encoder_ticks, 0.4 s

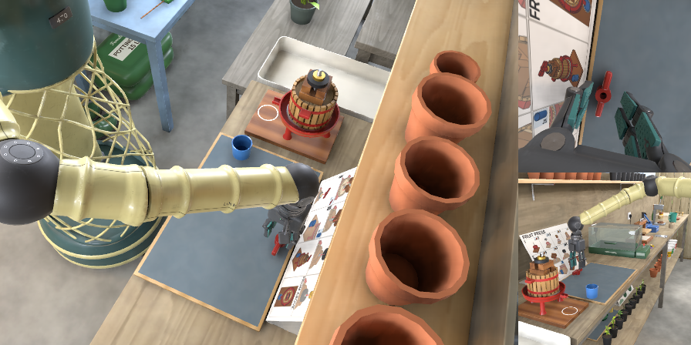R joints 95 22 61 78 -79 -65 -39, 854 -56 70, -1 0 -100, -100 -4 1, 50. Torso joints 777. Base. Camera 962 -488 1010, -22 49 -84, 86 51 8
3127,2294,2745,2939,1150,1306,1602,50,777,0,0,2048

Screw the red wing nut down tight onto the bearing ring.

3118,2287,2739,2927,1150,1315,1598,50,777,0,0,2048
